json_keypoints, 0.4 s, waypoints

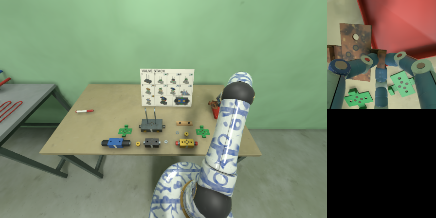R 612 -269 114, 14 -1 -99, -75 -65 -10, 9, tips 0 -13 147, 12 6 146, -10 5 145. Base. Head 0 48. Camera 19 151 732, 67 0 -74, 0 -100 0
{"arm": {"points": [594.8, -268.6, 232.8, 622.3, -260.1, 115.4, 600.9, -278.8, 112.5], "thumb": [0.0, -12.9, 146.6], "index": [11.5, 6.3, 146.1], "middle": [-9.5, 5.0, 145.5]}, "base": [0.0, 0.0, 0.000], "head": [0.001, 0.839]}

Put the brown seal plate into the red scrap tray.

{"arm": {"points": [601.3, -346.3, 189.6, 633.2, -347.9, 73.5, 614.7, -354.8, 70.2], "thumb": [1.0, 2.1, 138.6], "index": [-1.9, -6.0, 136.2], "middle": [0.5, -3.0, 138.4]}, "base": [0.0, 0.1, 0.000]}
